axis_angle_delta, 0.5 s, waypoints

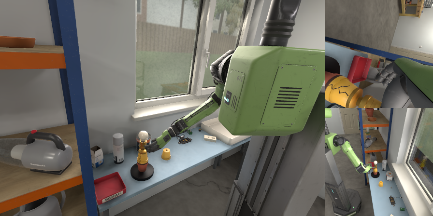R 331 -410 237, 74 -44 -51, 41 89 -18, 70, tips 15 5 124, 21 91 125, 4 89 125, -13 88 122. Base. Camera 381 423 812, -11 -92 -36, -99 10 7

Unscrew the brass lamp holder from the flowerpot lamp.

position: -1.7 1.1 0.5; rotation: 0.29 0.79 0.54 4.1; thumb: 0.0 -0.1 0.0; index: 0.1 -0.1 0.0; middle: 0.0 0.1 0.0; ring: 0.0 0.1 0.0
base: 0.0 0.0 0.0
